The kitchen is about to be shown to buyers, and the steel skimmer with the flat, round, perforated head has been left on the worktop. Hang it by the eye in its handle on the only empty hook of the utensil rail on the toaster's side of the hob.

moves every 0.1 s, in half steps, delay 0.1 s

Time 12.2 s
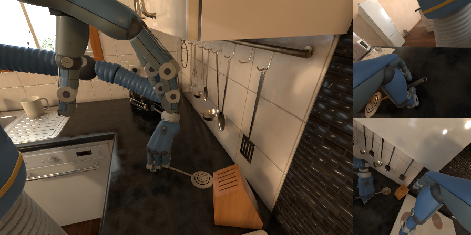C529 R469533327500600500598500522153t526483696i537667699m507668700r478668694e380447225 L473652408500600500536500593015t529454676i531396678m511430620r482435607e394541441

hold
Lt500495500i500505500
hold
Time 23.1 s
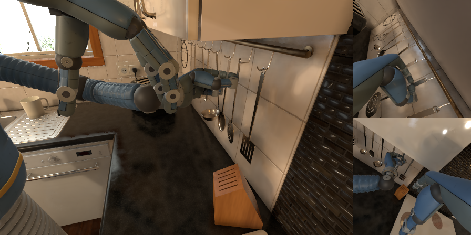C529 R469533327500600500598500522153t526483696i537667699m507668700r478668694e380446225 L548546397600499491491490401000t529445677i533411678m511428601r482432590e391560429

L509504506e505494469
L509502506
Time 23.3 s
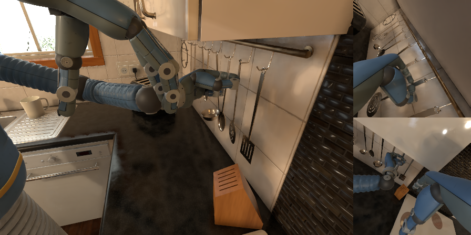C529 R469533327500600500598500522153t526483696i537667699m507668700r478668694e380446225 L549547397600499491491490401000t529445677i533411678m511428601r482432590e391560428

L509502506499500501500
L507502504
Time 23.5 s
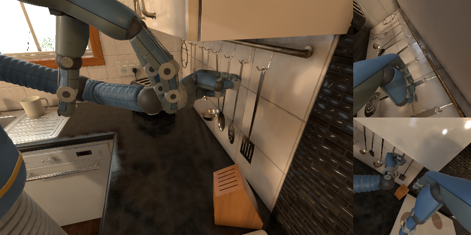C529 R469533327500600500598500522153t526483696i537667699m507668700r478668694e380446225 L551547398600499491491490401000t529445677i533411678m511428601r482432590e391560426

L504500504
L500500503
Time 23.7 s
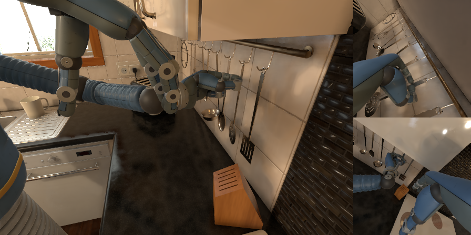C529 R469533327500600500598500522153t526483696i537667699m507668700r478668694e380446225 L551548398600499491491489401000t529445677i533411678m511428601r482432590e391560426

hold
hold
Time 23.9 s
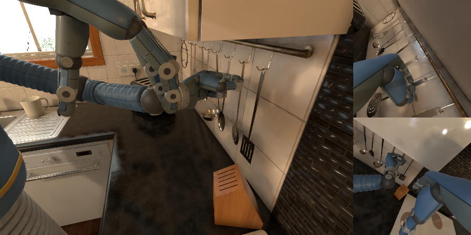C529 R469533327500600500598500522153t526483696i537667699m507668700r478668694e380446225 L552548398600499491491489401000t529445677i533411678m511428601r482432590e391559425

Li501505498
hold
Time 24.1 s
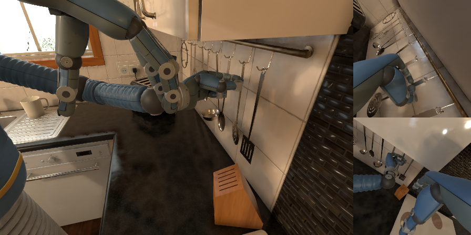C529 R469533327500600500598500522153t526483696i537667699m507668700r478668694e380446225 L552548398600499491491489401000t530445677i533411678m511428601r482432590e391559425

hold
Li500504498
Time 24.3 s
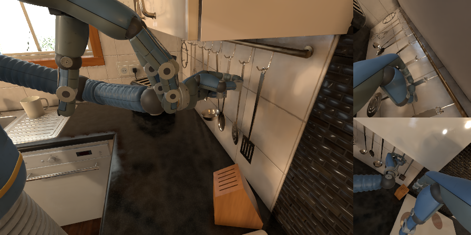C529 R469533327500600500598500522153t526483696i537667699m507668700r478668694e380446225 L552548398600500491491489401000t530445676i533411679m511428601r482432590e391559425

Lt500497499i500502499
Lt500501500i500499500
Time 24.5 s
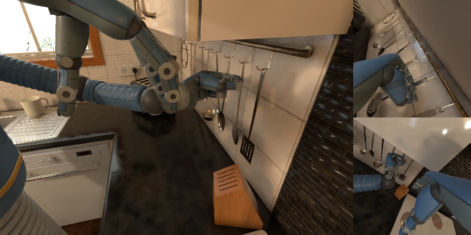C529 R469533327500600500598500522153t526483696i537667699m507668700r478668694e380446225 L552548398600500491491489401000t530445676i533411679m511428601r482432590e391559425

L494498503t500502500i500498500
Lt500504500i500497500
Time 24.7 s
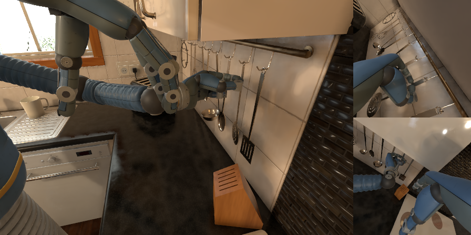C529 R469533327500600500598500522153t526483696i537667699m507668700r478668694e380446225 L552548398600500491491489401000t530445676i533411679m511428601r482432590e391559425

L494496503t500508500i499489500m500501506r500502505
Lt500509500i498487500m500502511r500502508
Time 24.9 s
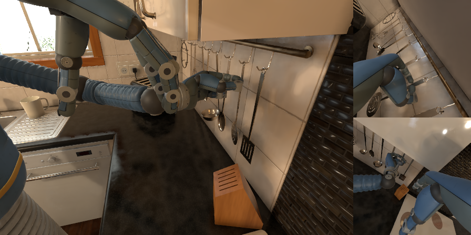C529 R469533327500600500598500522153t526483696i537667699m507668700r478668694e380446225 L552549398600500491492489401002t529447676i533409679m511428601r482432590e391559425

Lt500505500m500503512r500502508
Lm500500509r500501509
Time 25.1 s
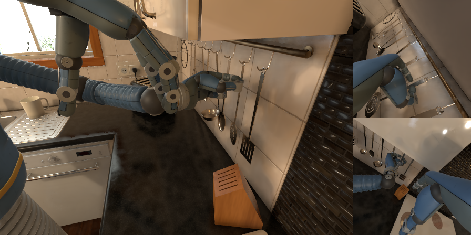C529 R469533327500600500598500522153t526483696i537667699m507668700r478668694e380446225 L552548398600500491492489401014t529454676i532398679m511430610r482434596e391559425

Lm500500507r500501508
Lr500501506
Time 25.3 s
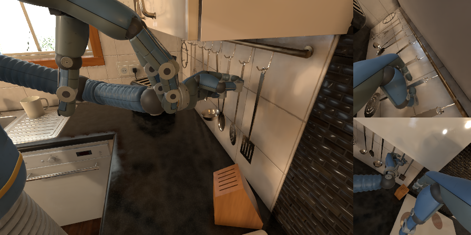C529 R469533327500600500598500522153t526483696i537667699m507668700r478668694e380446225 L552548398600500491491489401015t529455676i531396679m511431615r482434600e391559425

hold
hold
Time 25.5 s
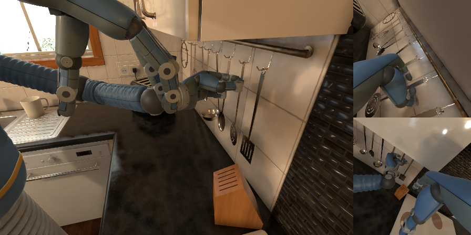C529 R469533327500600500598500522153t526483696i537667699m507668700r478668694e380446225 L552548398600500491491489401015t529454676i531396679m511430618r482435605e391559425

Lr500500501
L493496501
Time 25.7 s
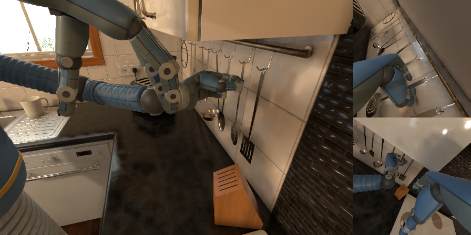C529 R469533327500600500598500522153t526483696i537667699m507668700r478668694e380446225 L552548398600500491491489401015t529454676i531396679m511430619r482435606e391559425

L487496502m500500501
L480496503
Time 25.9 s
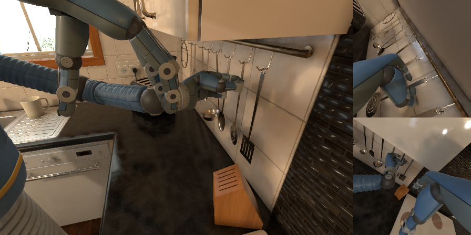C529 R469533327500600500598500522153t526483696i537667699m507668700r478668694e380446225 L552548398600500491491489401015t529454676i531396679m511430619r482435606e391559425

L465496505
L449496506
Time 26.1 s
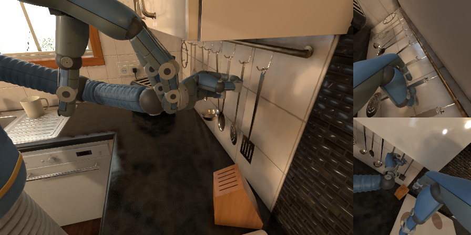C529 R469533327500600500598500522153t526483696i537667699m507668700r478668694e380446225 L551548398600500492492489401015t529454676i531396679m511431620r482435607e391560427

L428496508
L412496509e474546550
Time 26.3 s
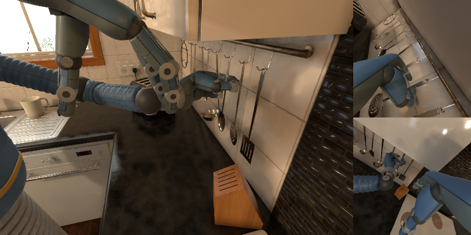C529 R469533327500600500598500522153t526483696i537667699m507668700r478668694e380446225 L547548398600500492492489401015t529454676i531396679m511431620r482435607e390562430

L400496511e468550553
L394496511e467550551
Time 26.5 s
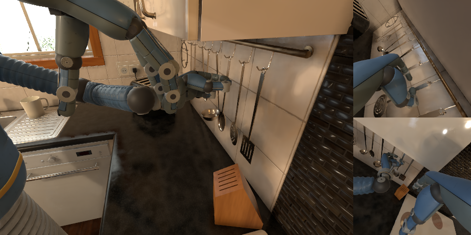C529 R469533327500600500597500522153t526483696i537667699m507668700r478668694e380447225 L540548399600500491491489401015t529454676i531396679m511431620r482435607e388566436

L395496510e467544548
L401498510e469538543
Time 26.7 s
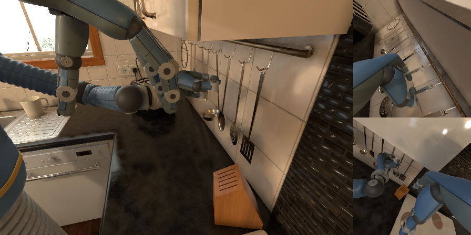C529 R469533327500600500597500522153t526483696i537667699m507668700r478668694e380446225 L531548400600501491491489401015t529454676i531396679m511431620r482435607e384571441

L419500508e475530531
L442498505
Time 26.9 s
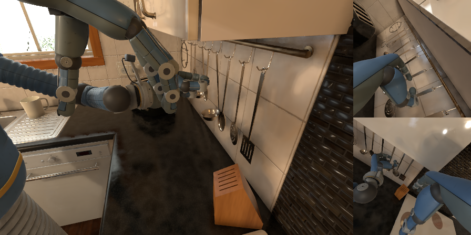C529 R469533327500600500597500522153t526483696i537667699m507668700r478668694e380447225 L522549401600501491491489401015t529454676i531396679m511430620r482435607e381575446

L468498505
hold
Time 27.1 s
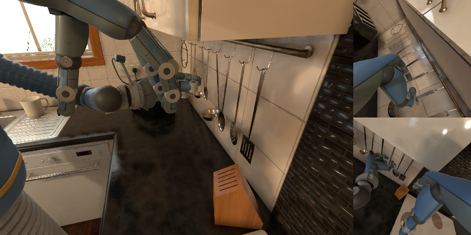C529 R469533327500600500597500522153t526483696i537667699m507668700r478668694e380447225 L516549401600500491491489401015t529454676i531396679m511430620r482435607e379577449

L494496503
hold
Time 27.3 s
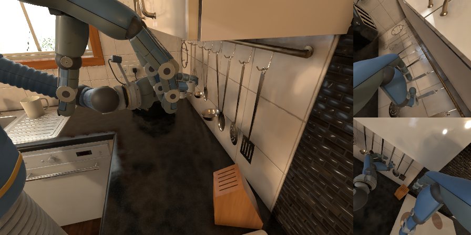C529 R469533327500600500597500522153t526483696i537667699m507668700r478668694e380447225 L514549401600500491491489401015t529454676i531396679m511430620r482435607e378578450

hold
hold
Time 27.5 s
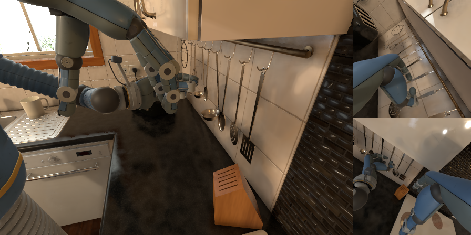C529 R469533327500600500598500522153t526483696i537667699m507668700r478668694e380447225 L515549401600500491491489401015t529454676i531396679m511430620r482435607e378578450

hold
hold
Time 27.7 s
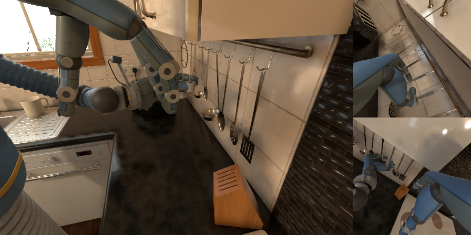C529 R469533327500600500598500522153t526483696i537667699m507668700r478668694e380447225 L514549401600500491491489401015t529454676i531396679m511430620r482435607e378578450

L496496504
hold
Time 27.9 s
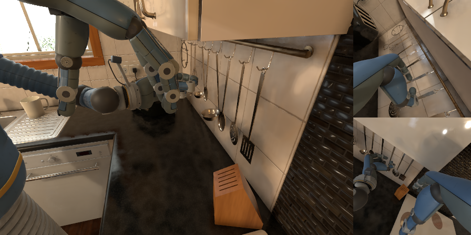C529 R469533327500600500598500522153t526483696i537667699m507668700r478668694e380446225 L514549401600500491491489401015t529454676i531396679m511430620r482435607e378578450

hold
hold
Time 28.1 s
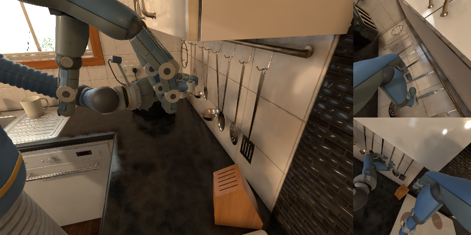C529 R469533327500600500598500522153t526483696i537667699m507668700r478668694e380447225 L514549402600500491491489401015t529454676i531396679m511430620r482435607e378578450

hold
hold
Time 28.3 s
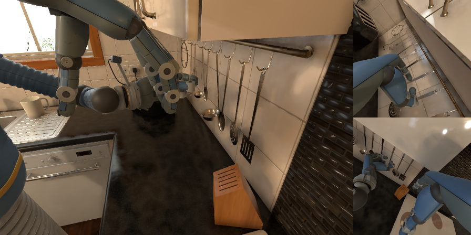C529 R469533327500600500598500522153t526483696i537667699m507668700r478668694e380447225 L514549402600500491491489401015t529454676i531396679m511430620r482435607e378578450

hold
hold
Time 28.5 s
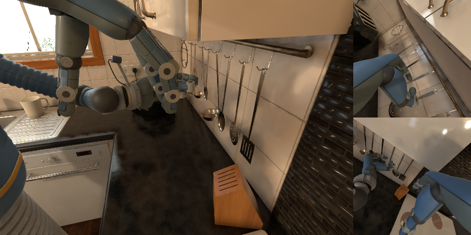C529 R469533327500600500598500522153t526483696i537667699m507668700r478668694e380447225 L514549402600500491491489401015t529454676i531396679m511430620r482435607e378578450

hold
hold
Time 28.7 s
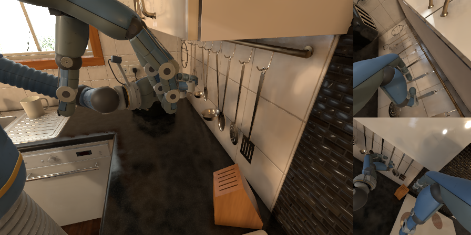C529 R469533327500600500598500522153t526483696i537667699m507668700r478668694e380447225 L514549402600500491491489401015t529454676i531396679m511430620r482435607e378578450

hold
hold
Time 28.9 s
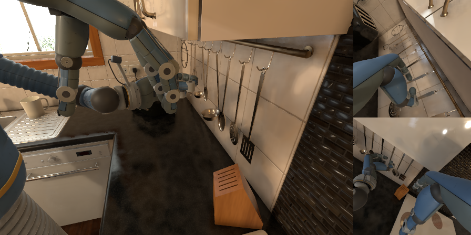C529 R469533327500600500598500522153t526483696i537667699m507668700r478668694e380447225 L514549402600500491491489401015t529454676i531396679m511430620r482435607e378578450

hold
hold
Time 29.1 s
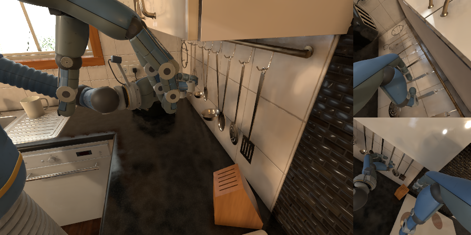C529 R469533327500600500598500522153t526483696i537667699m507668700r478668694e380447225 L514549402600500491491489401015t529454676i531396679m511430620r482435607e378578450

hold
hold
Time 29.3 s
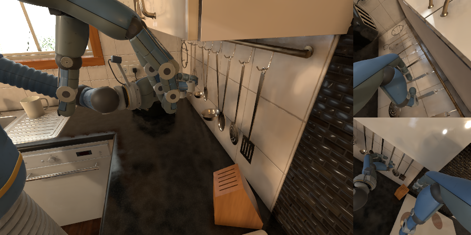C529 R469533327500600500598500522153t526483696i537667699m507668700r478668694e380447225 L514549402600500491491489401015t529454676i531396679m511430620r482435607e378578450

hold
